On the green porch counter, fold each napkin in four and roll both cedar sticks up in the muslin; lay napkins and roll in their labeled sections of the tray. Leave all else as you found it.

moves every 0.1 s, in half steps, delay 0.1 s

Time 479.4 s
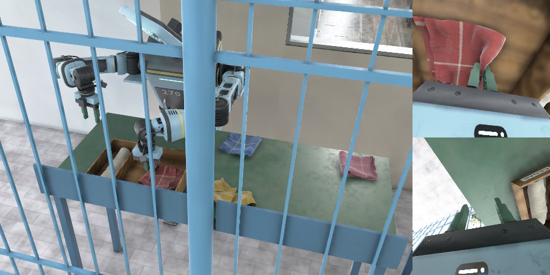C535 R373758652501600500587499450058e330725713 L442786593504600499404505526009e510731626

L500502500
L500504500
hold
L500504500
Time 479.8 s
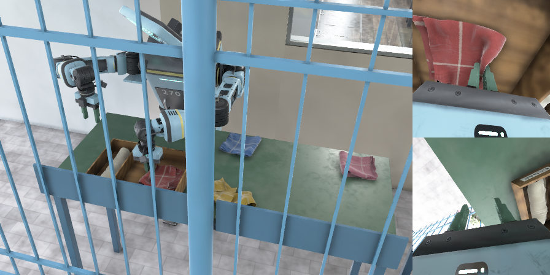C535 R373758652501600500587499450058e330725713 L442787593504600499404505526009e510731626

hold
hold
L500502500
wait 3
L496502503500500498510
L494502503500500498515
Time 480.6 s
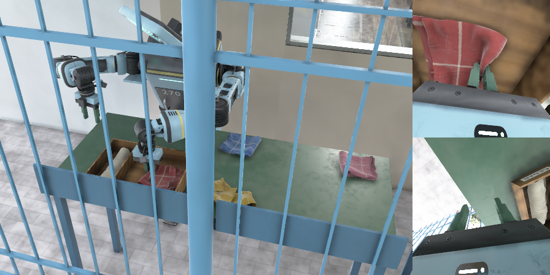C535 R373758652501600500587499450058e330725713 L442787593504600499404505526010e509732626

L492502503
L492500501500500500508
L490500502
L490502502500500500508
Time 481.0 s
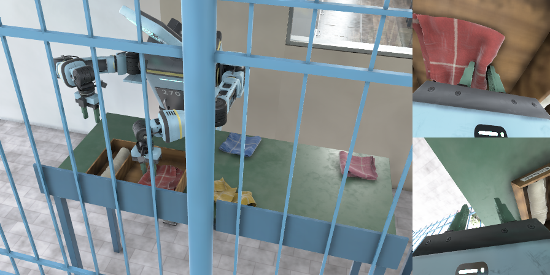C535 R373758652501600500587499450058e330725713 L441787593505600499404505526032e507732627

L490502504
L490500504500500502508
L490500504
L492502501500500500508
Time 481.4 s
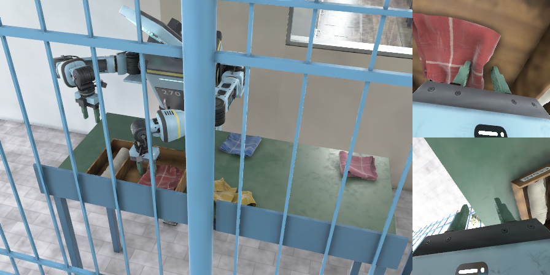C535 R373758652501600500587499450058e330725713 L439788594505600499404505527048e506732627

L492502501
L490502504
hold
hold
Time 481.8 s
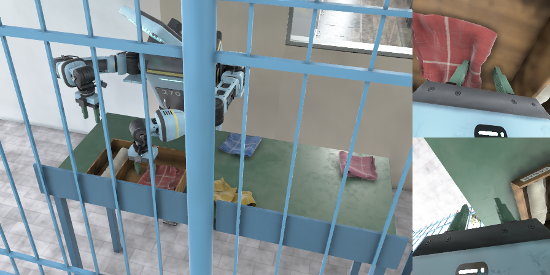C535 R373758652501600500587499450058e330725713 L437788594505600499404505526056e504732628

hold
L498494500
L498486500
L500478498500500502500
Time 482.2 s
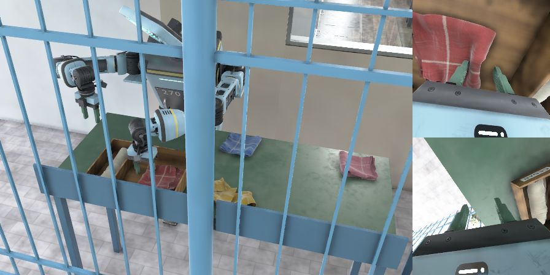C535 R373758652501600500587499450058e330725713 L437787595505600499404505527056e504732628

L504476497501500504491
L506474497
L506472497501500504487
L506474499
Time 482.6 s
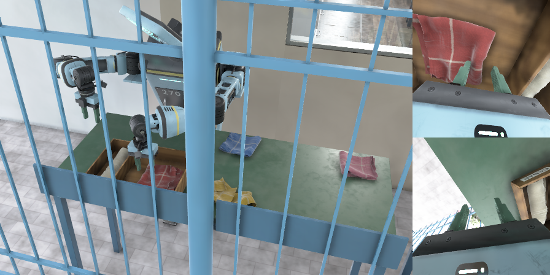C535 R373758652501600500587499450058e330725713 L437781594503600499404503527040e505730628

L510478498503500504469
L512486496
L514492496500500502500
hold
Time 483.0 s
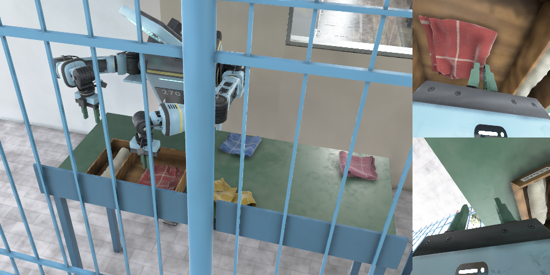C535 R373758652501600500587499450058e330725713 L440777594500600500404500527004e508728627

hold
L500500500
hold
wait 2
L500506500
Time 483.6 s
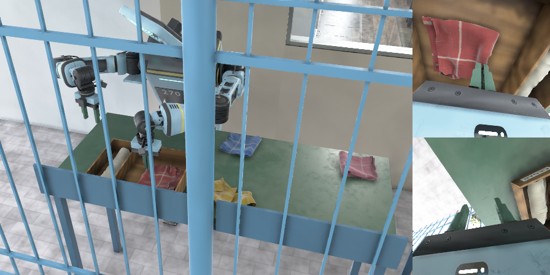C535 R373758652501600500587499450058e330725713 L440777594500600500404500527004e510728626

L500512500500500500495
L502514500
L504514499
L506516497
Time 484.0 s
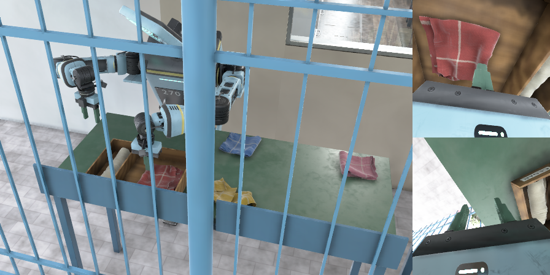C535 R373758652501600500587499450058e330725713 L441779593500600500404500527000e510729626

L508518497
L508516497
L508516499
L504516499e506500499
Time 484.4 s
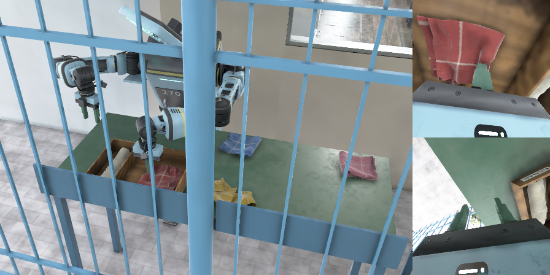C535 R373758652501600500587499450058e330725713 L442783593500600500404500527000e511731626

L500516500
L496512501
L496512503
L498514502
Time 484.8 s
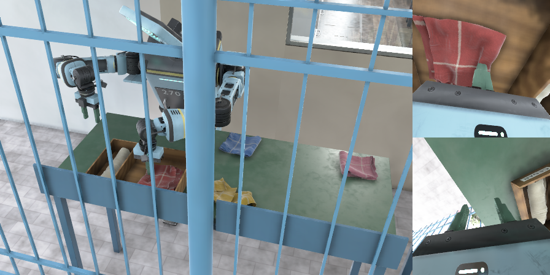C535 R373758652501600500587499450058e330725713 L442785593500600500404500527000e512731626

hold
hold
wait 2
L500502498
L500504498
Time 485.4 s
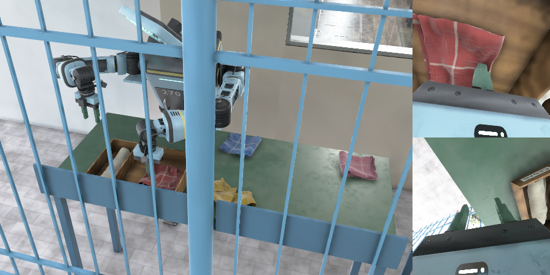C535 R373758652501600500587499450058e330725713 L442787593500600500404500527000e511732626

L500506500
L500506500
L500506500
hold
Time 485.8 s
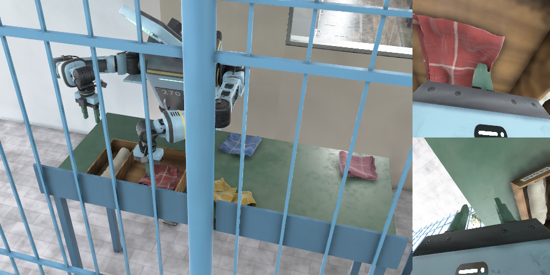C535 R373758652501600500587499450058e330725713 L442787593500600500404500527000e511732626

hold
L500506500
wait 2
L500490500
L500478500500500500510
L500466500500500500507
L502460500500500500509
L504454499
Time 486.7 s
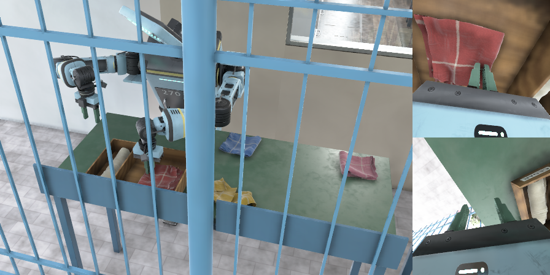C535 R373758652501600500587499450058e330725713 L442783593500600500404500527004e511731626

L508454501502500500506
L510456502
L511460504500500500505
L513466506
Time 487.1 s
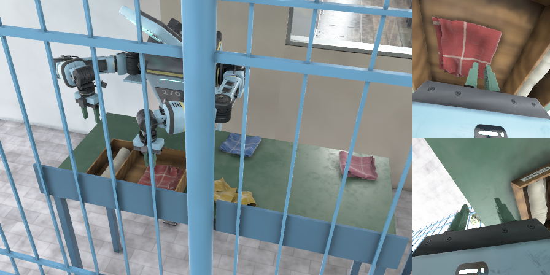C535 R373758652501600500587499450058e330725713 L443773593500600501404500527015e513726626

L511470504
L506482501
L502494502
hold
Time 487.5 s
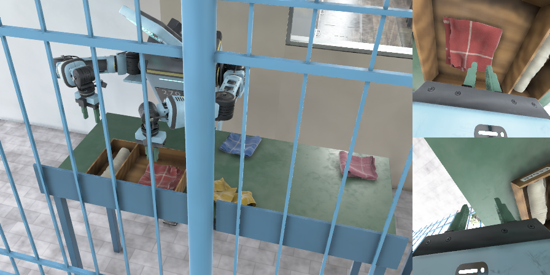C535 R373758652501600500587499450058e330725713 L445767594500600500404500527020e515723625

hold
L522496509500500500503e526488496
L545492517500502500507e558490493
L558490521
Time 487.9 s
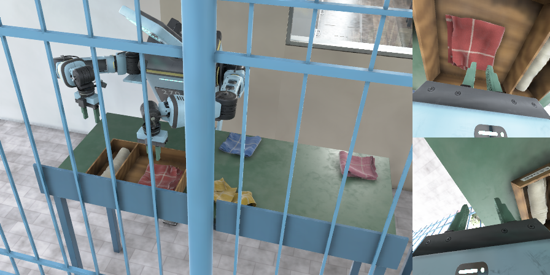C535 R373758652501600500587499450058e330725713 L448767596500600500404500527027e517722625

L560492523500502500505
L560490523
L563490525500502500504
L567492526
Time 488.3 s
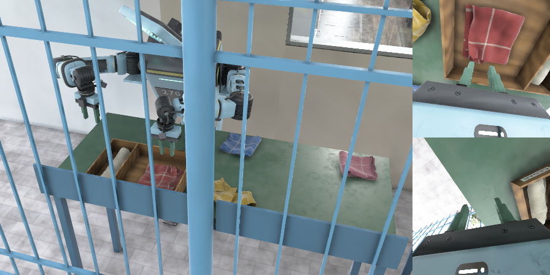C535 R373758652501600500587499450058e330725713 L461765601500600500404500528036e532722624

L571494527502502498505
L576496531502502498500e575494513
L580498532502504500503
L584498531
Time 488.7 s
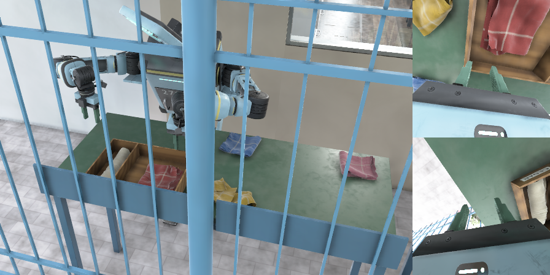C535 R373758652501600500587499450058e330725713 L477764607500600500405500530044e548722626

L588500531502504500503
L590502530
L594504532504504497504
L594506534
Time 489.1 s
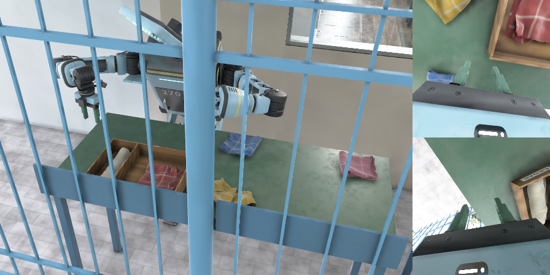C535 R373758652501600500587499450058e330725713 L496764614500600501405500532051e567723632

L592506534502504500503
L588506535502504500500e582504560
L586508535504502497503
L580508534504502497500
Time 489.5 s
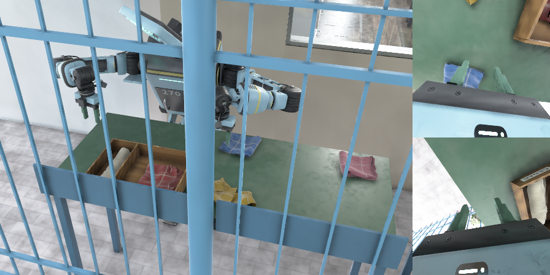C535 R373758652501600500587499450058e330725713 L516765622500600502406500535057e585726644

L574510535502504500500
L568510536502504500500
L565512538502502500503
L559518537502502500500
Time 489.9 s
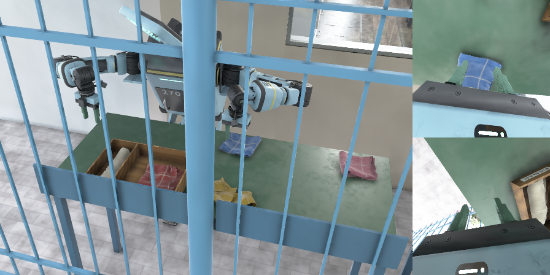C535 R373758652501600500587499450058e330725713 L532767630501600504407499537060e598728658

L552524536504502499500
L548528537504502499500
L546530535502502500500
L542530536502502500500
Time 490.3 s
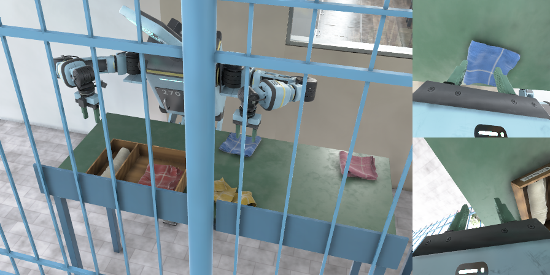C535 R373758652501600500587499450058e330725713 L543773638501600506408498539060e607730673

L538528533502502500500
L523518521502502500500
hold
L500500500
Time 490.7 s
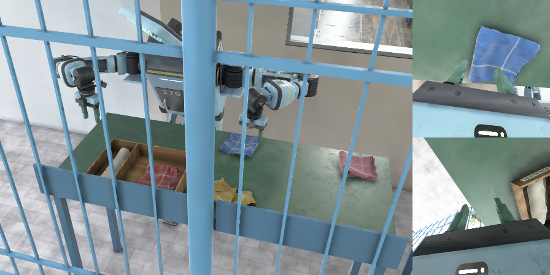C535 R373758652501600500587499450058e330725713 L549778644501600507408498540060e611730685

hold
L500500500
L500512500
L498524500500500500503
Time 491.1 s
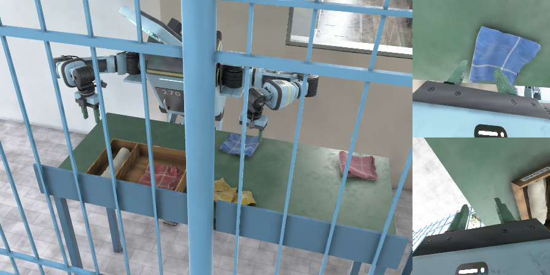C535 R373758652501600500587499450058e330725713 L549778644501600507408498540060e611730685

L500532500
L500534500
L500534502
L500528502
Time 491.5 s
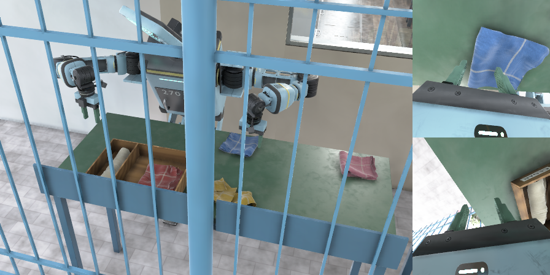C535 R373758652501600500587499450058e330725713 L549785644501600507408498540063e611731685

L500516500
hold
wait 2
L500502500
L500504500
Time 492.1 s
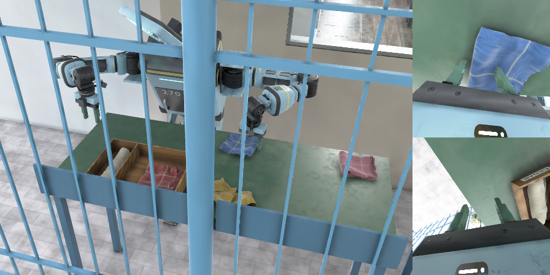C535 R373758652501600500587499450058e330725713 L549788644501600507408498540063e611731685

L500506502
L500506500
L500506500
L500506500
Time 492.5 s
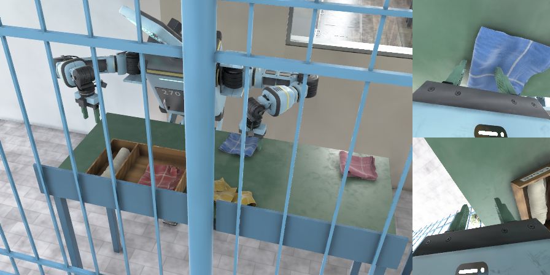C535 R373758652501600500587499450058e330725713 L549789644501600507408498540063e611731685

L500506502
L500506502
hold
hold
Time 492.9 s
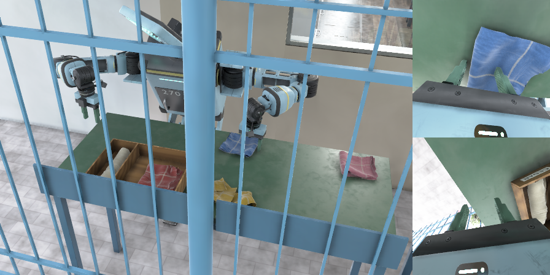C535 R373758652501600500587499450058e330725713 L549790644500600507408498540063e611731685

L500506500500500498496
L498506502
L496506503500500498495
L496506503
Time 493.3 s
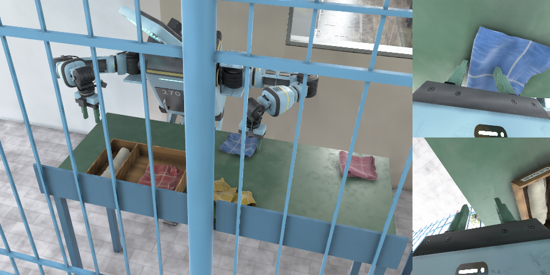C535 R373758652501600500587499450058e330725713 L549789644500600506408498540055e611731685

L496506503502500498494
L496506503
L496506503500500498497
L496506503
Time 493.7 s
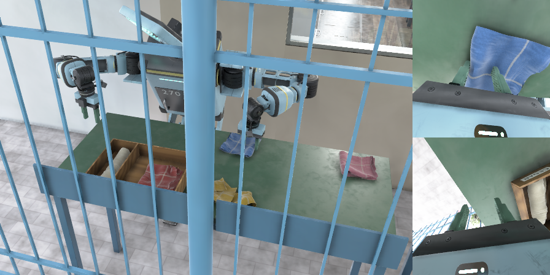C535 R373758652501600500587499450058e330725713 L548789645500600507408498540046e611731684

L496506503500500500496
L496504503
L496506503502500498495
L494506503
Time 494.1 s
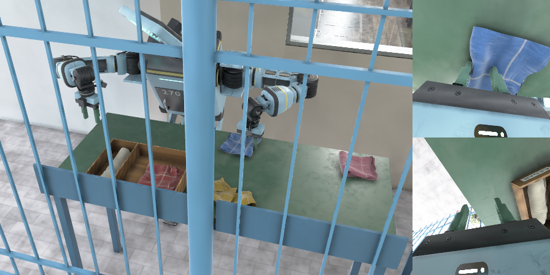C535 R373758652501600500587499450058e330725713 L547789645500600506408497540037e611731684

L496506503500500498497
L497506505
L497504505502500500495
L494506503
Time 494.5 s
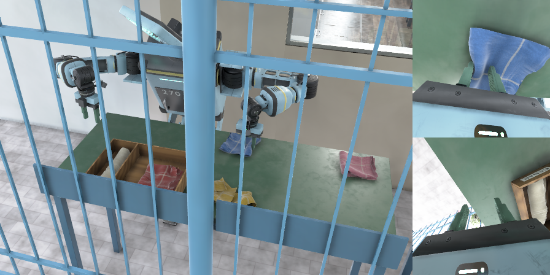C535 R373758652501600500587499450058e330725713 L546789646500600506408498540029e611731683

L496506503500500500496
L496506503
L496506503500500498496
L494504503
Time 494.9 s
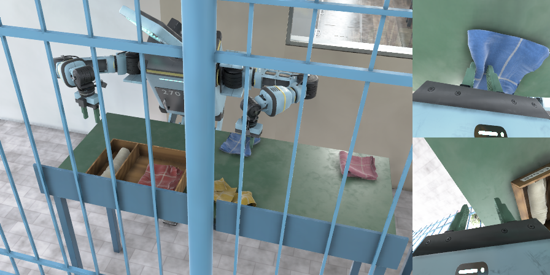C535 R373758652501600500587499450058e330725713 L545789646500600506408497540021e610731683

L496506503502500500495
L496506503
L497506505502500500494
L495506505
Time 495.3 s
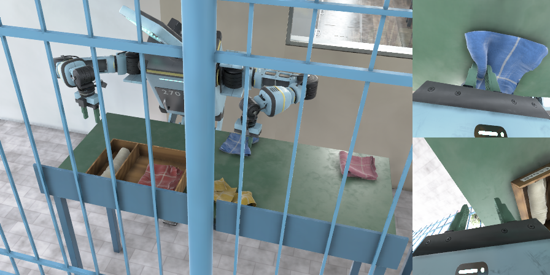C535 R373758652501600500587499450058e330725713 L544789646500600507408497540013e610731682

L494504503500500498493
L491506506500500498494
L493506505500500500495
L496506503502502500495
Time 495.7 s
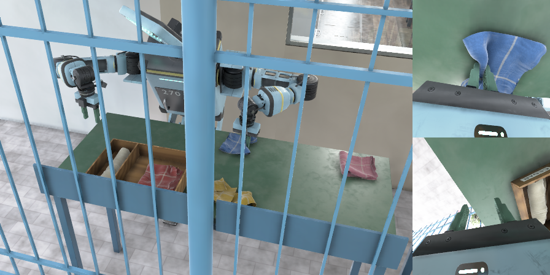C535 R373758652501600500587499450058e330725713 L543789647501600506408498540010e610731680

L498504502502502500495
hold
L500506502
hold
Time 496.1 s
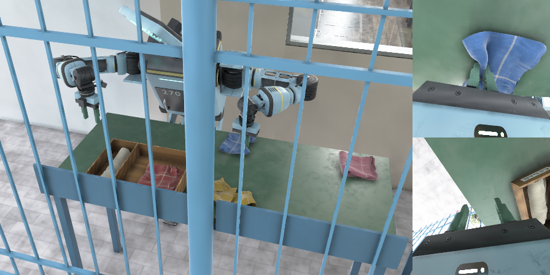C535 R373758652501600500587499450058e330725713 L542789647501600506408498540009e610731680

hold
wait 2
L500490500
L500478498
L497468496500498500500
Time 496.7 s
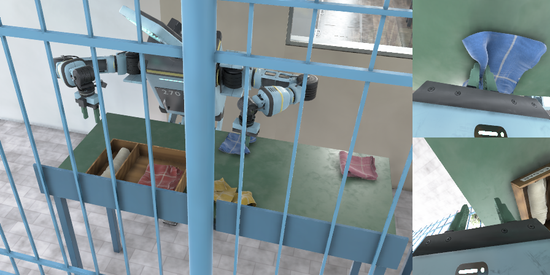C535 R373758652501600500587499450058e330725713 L542789647501600507408498540009e610731680

L497462496
L497458496
L497456494
L493456493
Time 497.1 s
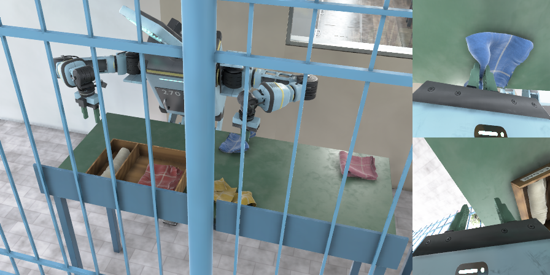C535 R373758652501600500587499450058e330725713 L542781646501600507408498540009e609731679

L491460493
L491466493
L493470493
L495482497
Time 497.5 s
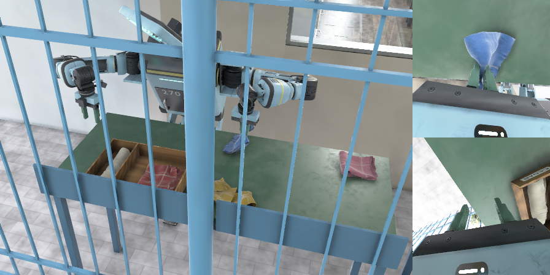C535 R373758652501600500587499450058e330725713 L540772645501600507408498540009e608730675

hold
hold
hold
hold
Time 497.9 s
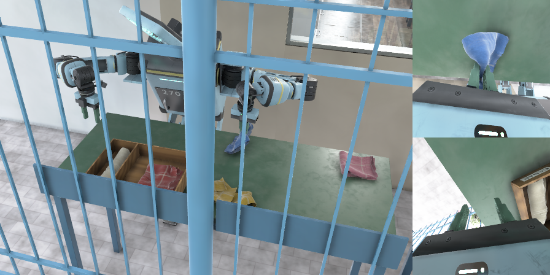C535 R373758652501600500587499450058e330725713 L540770644501600507408498540009e607729674

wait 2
L491484491
L483470484498498500500
L478464479
L477464479498498500500
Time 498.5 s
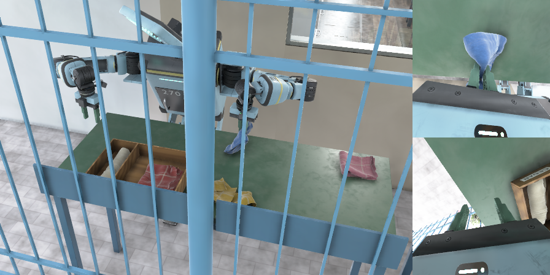C535 R373758652501600500587499450058e330725713 L538766643501600506408498539009e606729671

L477464479498498500500
L475466480496498501500
Re500500498 L472468478496498499500e474484464
L470468476
